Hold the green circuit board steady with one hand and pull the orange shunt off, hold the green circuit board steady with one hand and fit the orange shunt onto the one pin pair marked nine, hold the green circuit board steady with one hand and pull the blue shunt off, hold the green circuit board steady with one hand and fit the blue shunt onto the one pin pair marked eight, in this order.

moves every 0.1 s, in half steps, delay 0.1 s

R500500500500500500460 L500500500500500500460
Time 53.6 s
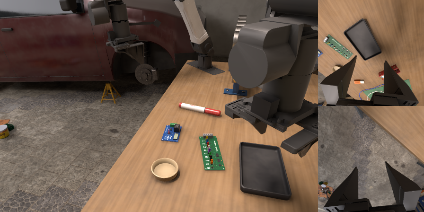C530 R477568460502600500552499415075 L552569334500600502551501414075

R503500489497500500460 L497498503500502503460
R511500471493502498460 L491496508500506506460
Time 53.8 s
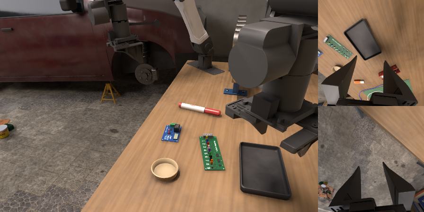C530 R477568460502600499552498415050 L552569334500600502551501414062

R522500444485502495462 L484496512499512511460
R537502415478502493500 L475494517498516515500
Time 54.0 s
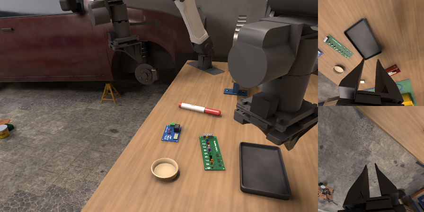C530 R479568457503600497551496414010 L551570335499600502549502413022

R543506399473502492500 L471494518495518518500
R546516399475502487500 L469496517495518518500
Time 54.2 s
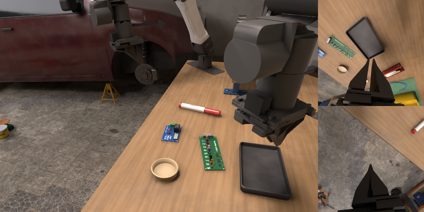C530 R482568449505599489551488415000 L549570336495600501545503411010

R549520402477502486500 L471498518496520520500
R551520402478504488500 L469498517496520520500
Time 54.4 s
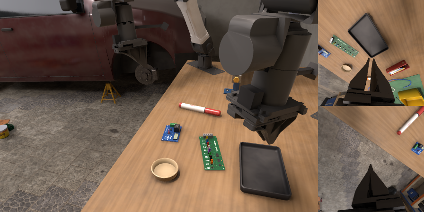C530 R487569439509598481550479416000 L547570337490600500540504408010

R553520401476504489500 L469498520495520518500
R553522403475502487500 L466500520496520517500
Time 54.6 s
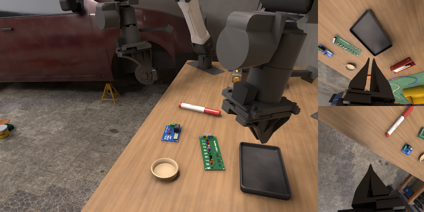C530 R491570429511596473548471417000 L544571338485599499534504406010

R550522406475502487500 L468500521498520518500
R547520403476502489500 L469502520496518520500
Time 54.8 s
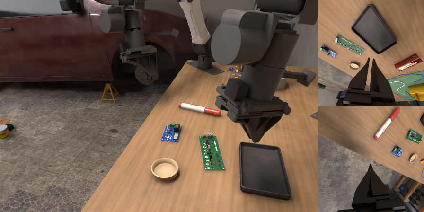C530 R496571420514592464546462420000 L541571340481598499528505404010

R549522402476502489500 L469502520496518520500
R550522403475502487500 L468502518496520517500
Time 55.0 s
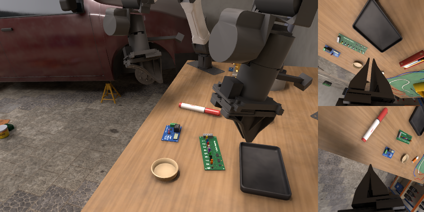C530 R500572411515589456545454423000 L538572342475597499523505403010

R553526406477502486500 L469504517496520517500
R553528406478502488500 L472506517495520518500
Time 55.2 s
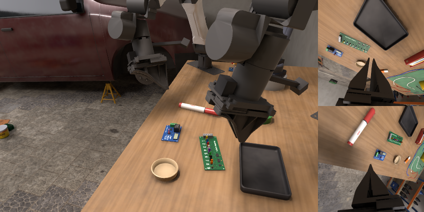C530 R504573401518584448542446427000 L535573343471596499517504401010

R553530406476502489500 L472508517496520520500
R551532405476502489500 L472510517496520520500
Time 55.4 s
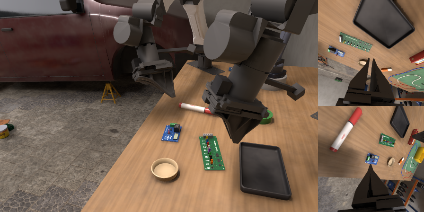C530 R509575392519579441540439432000 L533575344466594500511503401010

R550536409478500488500 L475510514498520518500
R548542413478500488500 L477510516496520517500
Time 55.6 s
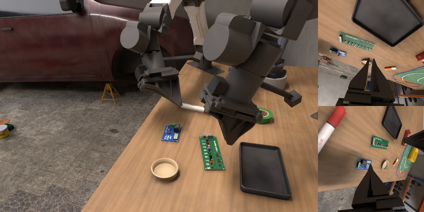C530 R513576382520573434538432437000 L531577345462592501505503400010

R545544424479500489500 L478510515496518517500
R538544438483500491500 L484508515496514514500
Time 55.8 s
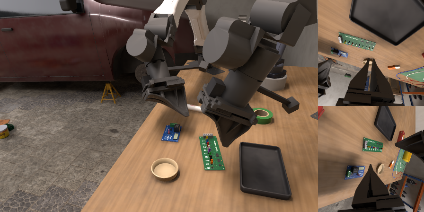C530 R517579374522566428535426443000 L529579346458591502499502400010

R530538456489500491500 L488502511498512513500
R522532474493498493500 L490496509
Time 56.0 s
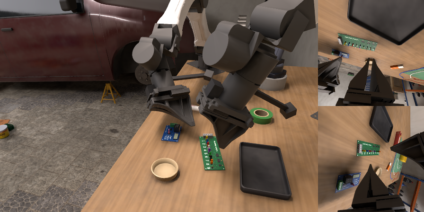C530 R519582368523561424534422447000 L528580347455589503496501400010

R516526488 L493494507498506507500
hold
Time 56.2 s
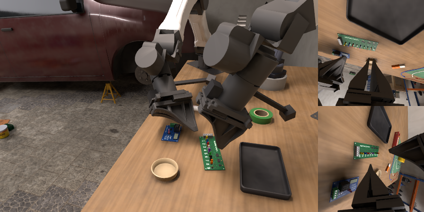C530 R520583366523559423533420449000 L527581347454589503494501400010

R511520501 L497492506500504506500
hold
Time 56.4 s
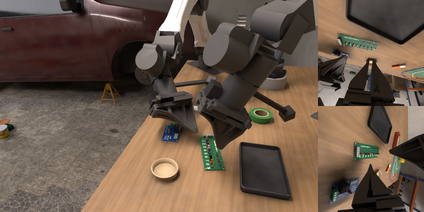C530 R521584365523559423533421449000 L527581347454589503494500400010

hold
R509516492500498500500 L494502505499502501500
R507516480497498506500 L494520505499500499500
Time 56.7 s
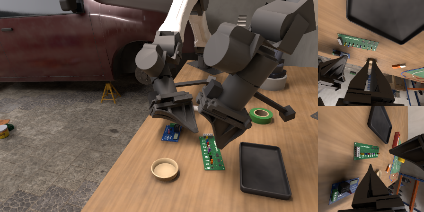C530 R520584365523559423533420449000 L527581347453588503494500400010

R507520472495496507500 L491534505499498496500
R507522466492494510500 L488544505
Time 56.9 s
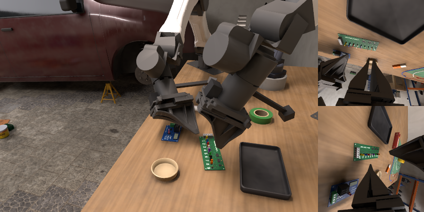C530 R521585364523559423534421450000 L527581348453588503493500400010

R510524469492494510500 L491544505
R511528474494494508500 L494538503499500496500
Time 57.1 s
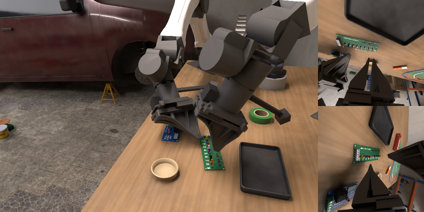C530 R522587362524558422536421451000 L525584348454589503494500400010

R511530482495496507500 L497532503
R506530492 L499526501
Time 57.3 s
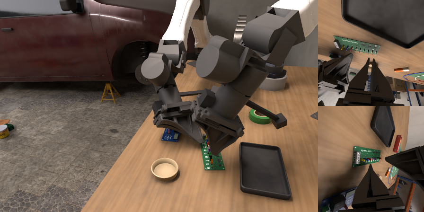C530 R524589360524558422539421453000 L525587348455589503494500400010

R504526499 L500520500499500499500
hold
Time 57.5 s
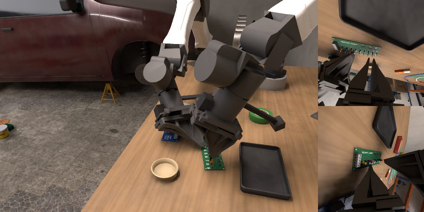C530 R524590359524557421540420455000 L524588348455589503493500400010

hold
hold
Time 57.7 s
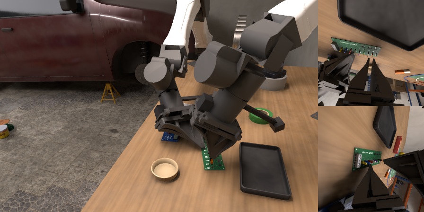C530 R524591359524556421541420456000 L524589348455589503493500400010

R504514502503500500500 L500504497500500500500
R506506500501500499500 L499496496500502503500
R507504499 L497494497500502506500
R507502499500502500500
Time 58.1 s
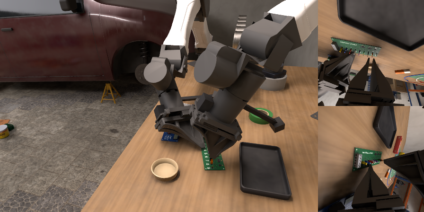C530 R524590359524556421540420456000 L524588348454589503493500400010

hold
R503500500
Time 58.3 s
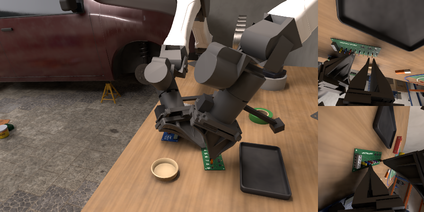C530 R525590359524556421540420456000 L524589348454589503493500400010

hold
hold
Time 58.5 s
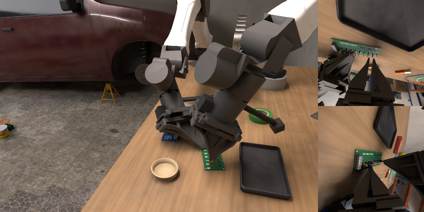C530 R524591359523556421540420455000 L524589348454589503493500400010

hold
R494504497 L496486493498500504500
R490514498503502500500 L496484490497498503500
R501540510513502499500 L498492489497498500500
R507572529524504500500 L501502489499498499500
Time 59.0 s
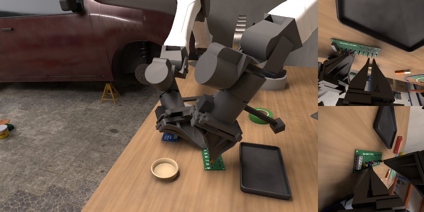C530 R524592359524557421540420455000 L525589348455589502494499400010

R505606550537508499500 L499504490499498499500
R508636571547508498500
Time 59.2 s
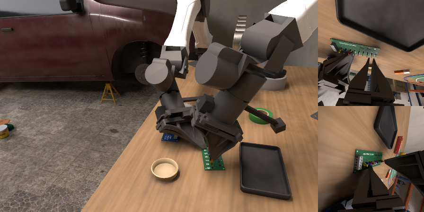C530 R525592359523557421540421454000 L525589347455589502494500400010

R508642574548508497500
R508642574
R511642574
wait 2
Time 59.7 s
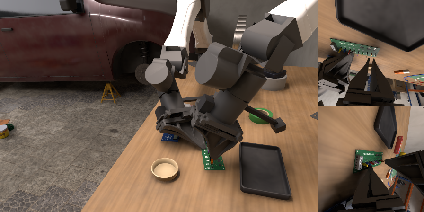C530 R525592360523557421539420454000 L525589347455589502494499400010

L499514499500500497500
L497524503501502499500
L497524500
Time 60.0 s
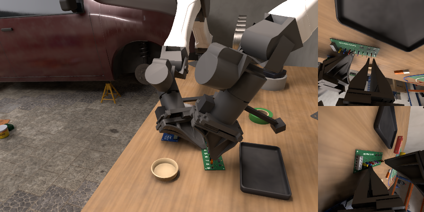C530 R525592360523557421539420454000 L525589348455589503494500400010

L500520500
L504518499501502499500
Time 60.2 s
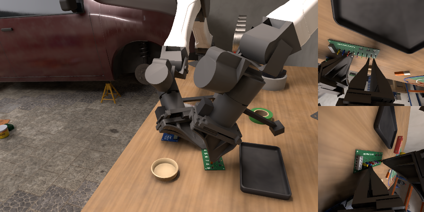C530 R525592360523557421539420454000 L524591348455589503493500400010

L506518500
hold
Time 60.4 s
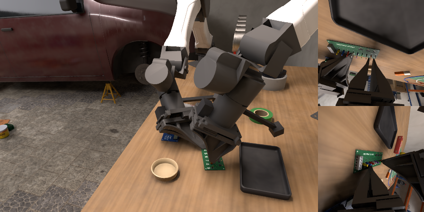C530 R525592360523557421539420454000 L524591347454589503493500400010

hold
hold
L500506500
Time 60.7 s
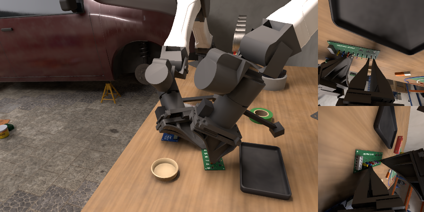C530 R525592360523557421539420454000 L524591347455589503493500400010

L499500499500500500490
L497498500
hold
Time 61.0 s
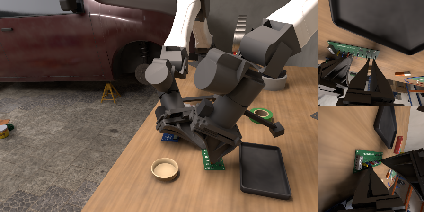C530 R525592360523557421539420454000 L524591347455589503493500400008

hold
hold
L497498497
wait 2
L487476498498500507500
L478456496496500514500
L476448492495500515500
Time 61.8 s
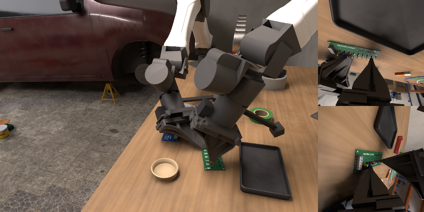C530 R525592359523557421539420454000 L524591348454589503493500400000

L476444492
L480448493498500513500
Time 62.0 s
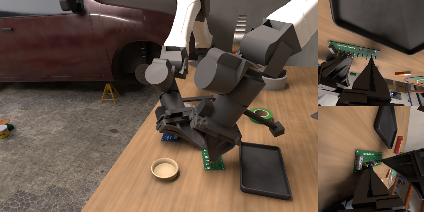C530 R525592359523557421539420454000 L524591348454589503493500400000

L486456494498500510500
L489464499498500507500
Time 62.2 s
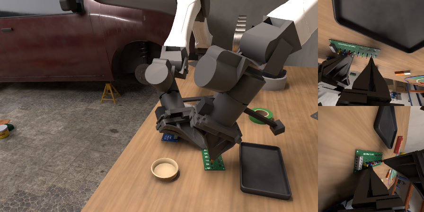C530 R525592359523557421539420454000 L524590347455589503493500400000

L492470500
L494474497500500506500
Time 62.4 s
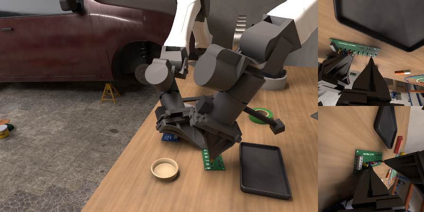C530 R525592359523557421539420454000 L524589348455589503493500400000

hold
hold
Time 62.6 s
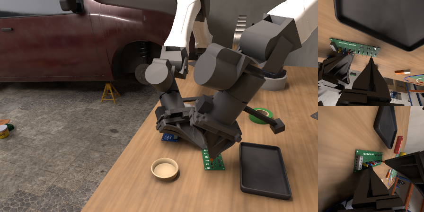C530 R525592359523557421539420454000 L524589347455589503493500400000

hold
L496490496500500503500
L496500490501502499500
L498500486
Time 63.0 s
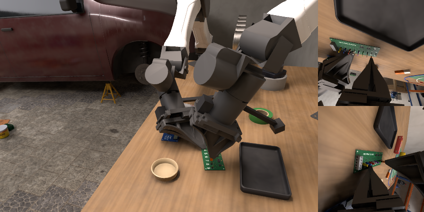C530 R525592359523557421539420454000 L524589347455589503493500400000

L498502483
L501506486
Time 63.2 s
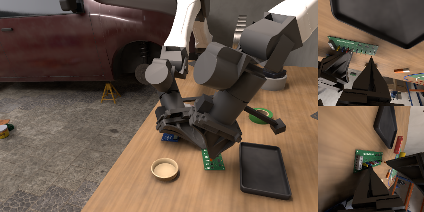C530 R525592359523557421539420454000 L524588346454589503493500400000

hold
L499506496
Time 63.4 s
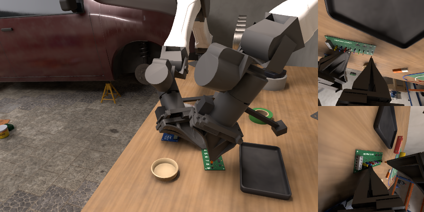C530 R525592359523557421539420454000 L524588344454589503493500400000

hold
hold
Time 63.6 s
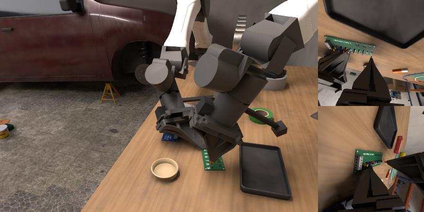C530 R525592359523557421539420454000 L524589344455589503493500400000

hold
L501504499
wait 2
L504510502502502496500
L508514503503502494500
L510516502502502493500
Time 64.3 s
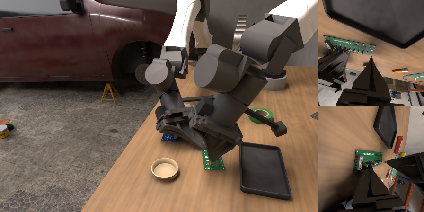C530 R525592359523557421539420454000 L524589344455589503493500400000

hold
L508514500
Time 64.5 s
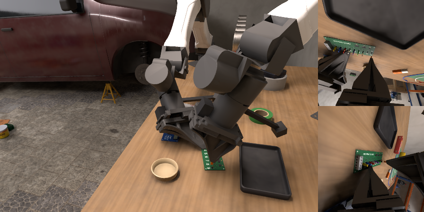C530 R525592359523557421539420454000 L524589344455589503493500400000

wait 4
L506508497502496496500
L504506496502490496500
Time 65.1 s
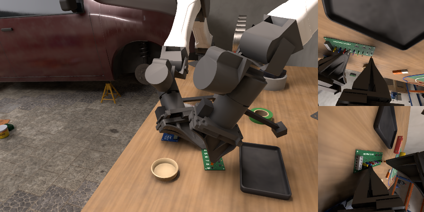C530 R525592359523557421539420454000 L524589344456590503493500400000

L507510499500490494500
L509516498502494493500
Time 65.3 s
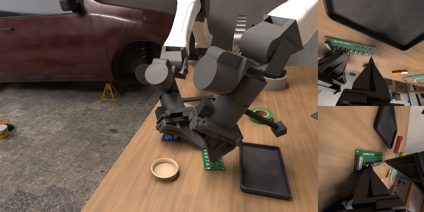C530 R525592359523557421539420454000 L524589344456590503495500400000

L510518496
hold
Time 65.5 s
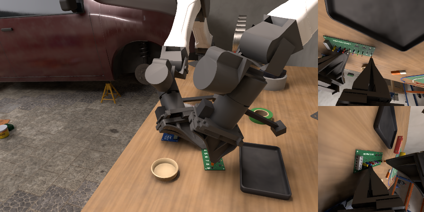C530 R525592359523557421539420454000 L524590344456590502497501400000

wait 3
L511520501502498493500
L514526501502498490500
L518532502502498487500
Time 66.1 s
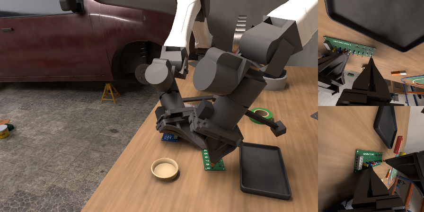C530 R525592359523557421539420454000 L524590344456590502497501400000

L525540504505498485500
L539554505505498479500
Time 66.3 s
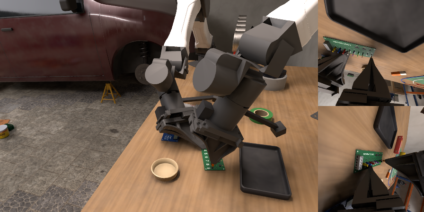C530 R525592359523557421539420454000 L524590344457590502496501400000

L549564509507498472500
L552564510507498472500
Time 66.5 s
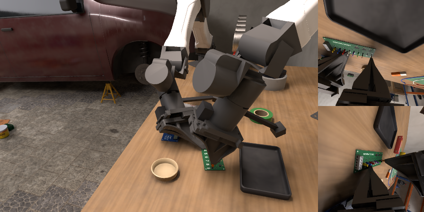C530 R525592359523557421539420454000 L525591344457590502497501400000

hold
hold
